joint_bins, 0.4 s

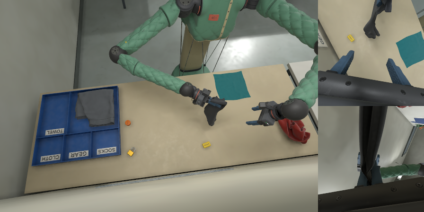R joints 64 64 -74 121 133 4 102, 767 -154 349, 61 79 3, -73 58 -37, 5. L joints 98 23 -88 76 116 -90 -74, 870 -24 398, -23 -30 -93, -79 62 0, 80. Torso joints 718. Base. Camera 1086 -523 1237, -37 3 -93, 13 99 -2

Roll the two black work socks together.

130 128 126 128 77 129 119 0 128 128 128 128 128 128 128 184 128 128 128 128
